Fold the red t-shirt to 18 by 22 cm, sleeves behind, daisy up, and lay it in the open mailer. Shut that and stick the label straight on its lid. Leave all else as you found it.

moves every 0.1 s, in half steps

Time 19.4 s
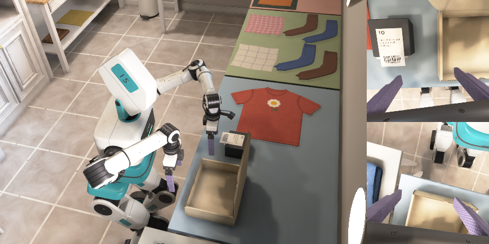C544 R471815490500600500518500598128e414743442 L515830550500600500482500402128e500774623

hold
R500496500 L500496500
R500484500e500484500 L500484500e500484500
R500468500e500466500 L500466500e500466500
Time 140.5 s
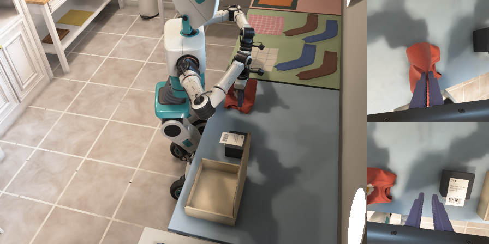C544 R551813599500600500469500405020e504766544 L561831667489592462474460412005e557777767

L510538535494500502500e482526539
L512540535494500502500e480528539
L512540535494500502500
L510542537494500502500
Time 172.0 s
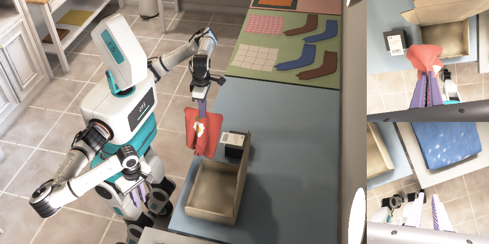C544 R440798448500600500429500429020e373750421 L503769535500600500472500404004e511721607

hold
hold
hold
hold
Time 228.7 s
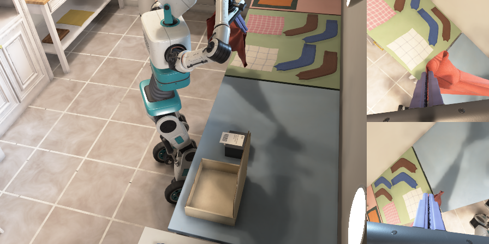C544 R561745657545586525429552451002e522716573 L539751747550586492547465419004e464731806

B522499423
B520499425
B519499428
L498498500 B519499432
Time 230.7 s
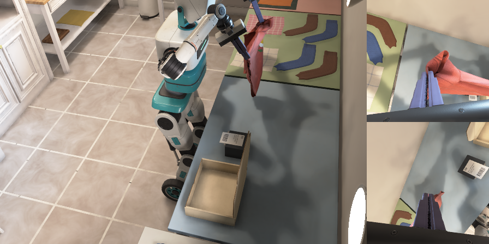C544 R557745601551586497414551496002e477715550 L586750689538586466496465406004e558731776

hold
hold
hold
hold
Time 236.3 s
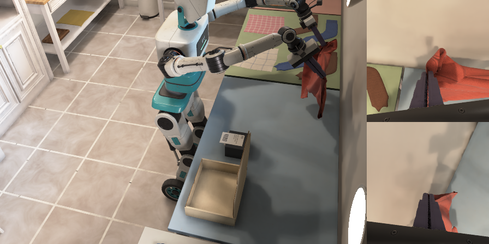C544 R637758578566574489426567501002e521726570 L664776665555578470487472405004e578742739

hold
hold
hold
hold
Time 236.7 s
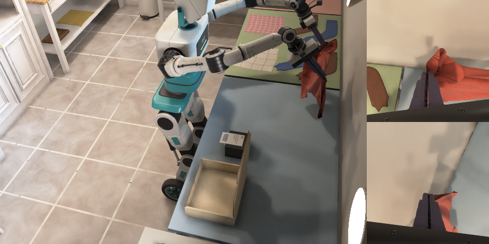C544 R637758578566574489426567501002e521726570 L664776665555578470487472405004e578742739

hold
hold
hold
hold
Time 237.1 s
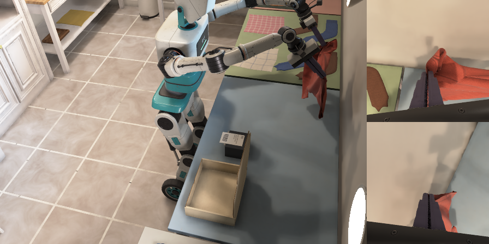C544 R637758578566574489426567501002e521726570 L664776665555578470487472405004e578742739

hold
hold
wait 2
L500500502502500500500
R492506500 L494506502
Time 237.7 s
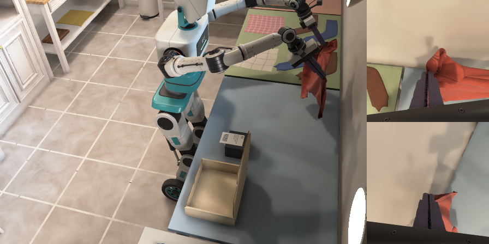C544 R637758578566574489426567501002e521726570 L664776665555578470487472405004e578742739

R486514503500500502500 L486512505502502502500
R482516503 L482516507
R482516505502500504500 L482518507502500502500
R480518505 L482520507502500502500
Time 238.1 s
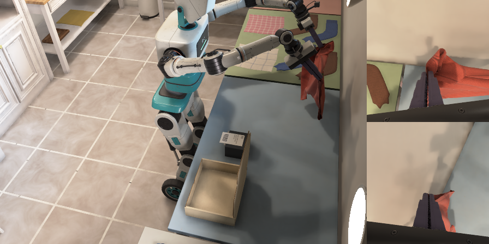C544 R634761579566575489425566501002e519726567 L661778666554579470486473405004e578743743

R478520505502502504500 L480520507504502502500
R476522505502502504500 L476522507
R474524508502502504500 L474524508502500504500e495498518
R472528508500502504500 L473528510502500504500
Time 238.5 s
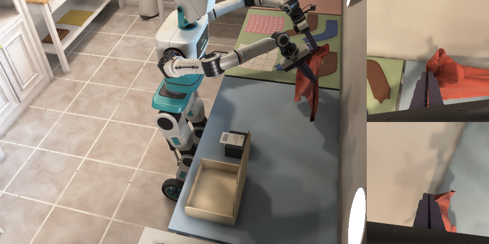C544 R629766580563577490423564503002e516727563 L656784668552580471486474404004e577744747

R470530508500502506500 L471528510504502504500
R467532510502500506500 L467534512504502504500
R465536510502500508500 L465536512504502504500
R461538510502502508500 L461538512504502506500
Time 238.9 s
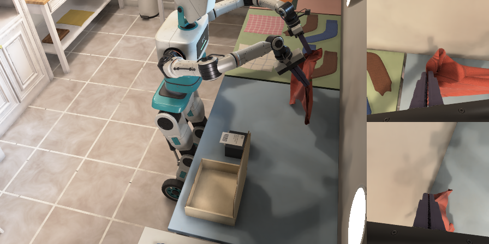C544 R622773582560579491421561504002e512728560 L648791670550582472486476404004e576746752

R457542513502502508500e481500485 L459540515504502506500
R455544513502502508500 L457544515504502506500
R453546515504502508500 L453548515506502506500
R449550515505502510500 L449550517506502506500
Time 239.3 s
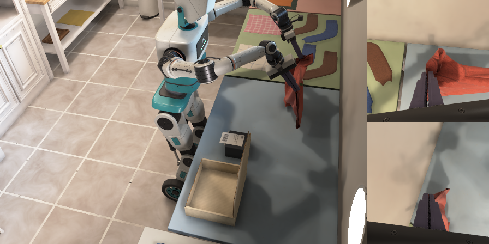C544 R612783585556582492418557507002e508729556 L639800673546585474485479403004e575749757

R445554515503502510500 L447552517506502506500
R443554518503504510500 L445554519506502506500
R443556518503504510500 L443558520506502508500
R441560518503502512500 L441558520504502508500
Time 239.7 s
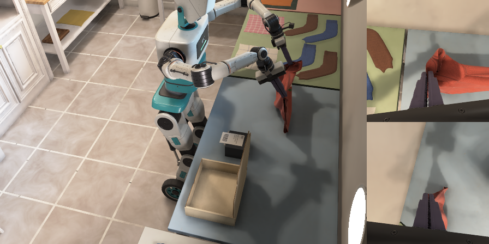C544 R600795589550586492414551510002e504731552 L627812677542588477485482403004e573753763

R439562518505502512500e485508487 L439560520506502508500
R437562518505504512500 L437560520506502508500
R437560520503502510500 L437562520506502508500
R435562520503502512500 L437562522506502508500
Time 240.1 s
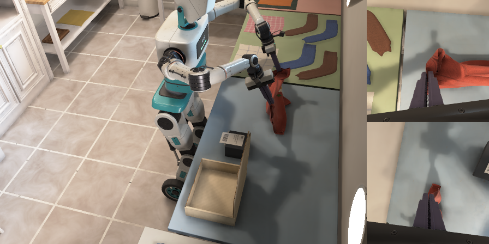C544 R586809593543590494411544512002e502734549 L613825681537591480484484402004e570757767

R437562520503502512500 L437562520506504508500
R437562518503504512500 L439560520506504508500
R439560518503504510500e496514492 L439560520506502508500e495514508
R439558520503502510500e498516492 L441558520506502506500
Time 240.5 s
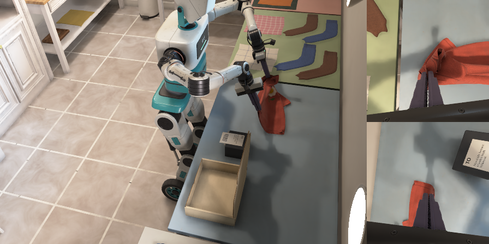C544 R573822597536593495408537515002e501738547 L599839685532593483483488402004e569761770

R441556520503502510500e500518492 L443556520504502506500
R443556518503504512500e504524494 L443556520504502508500
R445554515503504510500e499542488 L445554519506502508500
R447552515503502510500e497548486 L449550517506502506500
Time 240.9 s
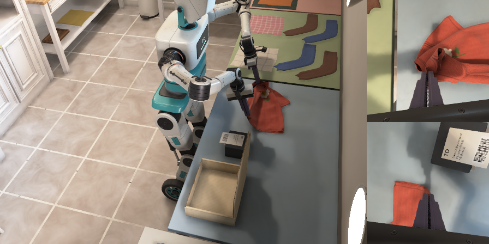C544 R560834601530595496406530518002e501744545 L587851689527595485482490402004e568766771

R451548515502502508500e497548490 L451548515504504506500
R455544515502502508500e498538492 L457542515504502506500
R457542513502502508500e498544496 L467532512
R459540513500502508500e493560490 L482518505502502502500
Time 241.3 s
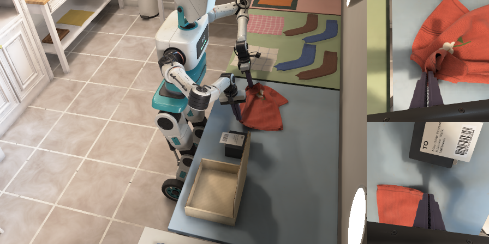C544 R550844604524597498405524520002e500754544 L578860692524596487481492402004e567770771

R463538510500502506500e485568491 L494508502
R466534508502502506500e480564493
R469530510e482554497
R473526510500500504500e486546499
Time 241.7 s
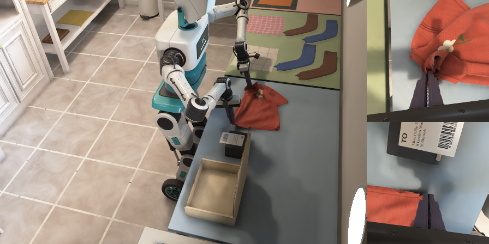C544 R543851606520598498404520521002e497768542 L577860692523596487480492402004e567770771

R474526508500502506500e488542501
R476524507e488536501
R480520507500500504500e488532501
R480518505500500504500e490526503
